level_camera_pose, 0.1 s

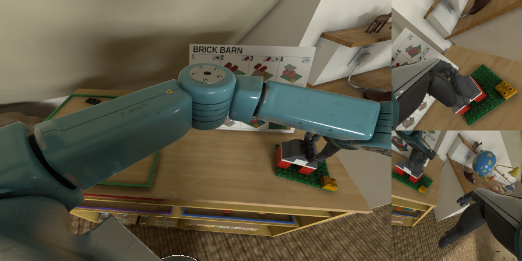R 455 258 -19, 0 100 0, 53 0 85, 96, tips 15 -12 123, 21 106 124, 4 106 125. L 338 363 242, 0 100 0, -34 0 -94, 57, tips 15 -11 124, 24 -83 126, 7 -83 125. Base. Head 32 49. Camera 457, 0 76 66, 100 0 0
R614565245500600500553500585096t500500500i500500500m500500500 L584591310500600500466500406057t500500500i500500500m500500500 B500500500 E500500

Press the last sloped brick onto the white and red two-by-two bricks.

L584591311500600500467500406043t503463491i498519498m499519496
